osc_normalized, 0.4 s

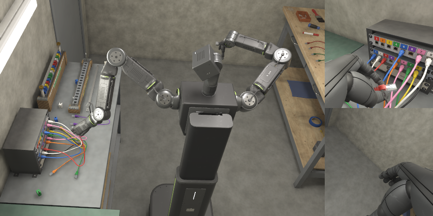R 545 -160 354, 0 0 -100, 100 0 0, 81, tips 13 -10 103, 18 89 104, 3 90 105, -11 90 102, -24 88 86. L 29 665 189, 44 44 -78, 76 -65 6, 2, tips 12 -29 104, 14 -49 106, 6 -38 53, -9 -36 47, -18 -35 43. Base. Camera -1159 343 1588, 70 -7 -71, -2 -100 8

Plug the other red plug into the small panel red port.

[0.000, 0.000, 0.000, 0.000, 0.000, 0.000, -1.00, 0.000, 0.000, 0.000, 0.000, 0.000, 0.000, 0.000, 0.000, 0.000, 0.000, 0.000, 0.000, 0.000, 0.000, 0.000, -0.279, 0.296, -0.035, -0.010, 0.002, 0.445, 0.99, 0.000, 0.000, 0.000, 0.000, 0.000, 0.000, 0.000, 0.000, 0.000, 0.000, 0.000, 0.000, 0.000, 0.000, 0.000, 0.000, 0.000, 0.000]
